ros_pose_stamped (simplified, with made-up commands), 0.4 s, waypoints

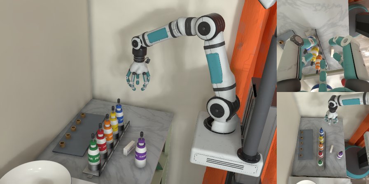R 516 -203 289, 0 0 -100, -34 94 0, 60, tips 0 -38 146, 36 -12 146, 23 31 146, -22 31 146, -36 -11 146. Base. Camera 139 1166 995, 23 -85 -46, -96 -28 4
pose: {position: {x: 0.5158, y: -0.2029, z: 0.2893}, orientation: {x: -0.174, y: 0.985, z: 0.001, w: 0.001}}
gripper: {position: 0.0598}
thumb: {thumb_x: 0.0000, thumb_y: -0.0380, thumb_z: 0.1462}
index: {index_x: 0.0359, index_y: -0.0116, index_z: 0.1463}
middle: {middle_x: 0.0225, middle_y: 0.0306, middle_z: 0.1464}
ring: {ring_x: -0.0222, ring_y: 0.0306, ring_z: 0.1464}
little: {little_x: -0.0362, little_y: -0.0114, little_z: 0.1460}
base: {forward: 0.0000, left: 0.0000, turn_left: 0.000}

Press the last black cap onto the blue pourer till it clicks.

finished: true
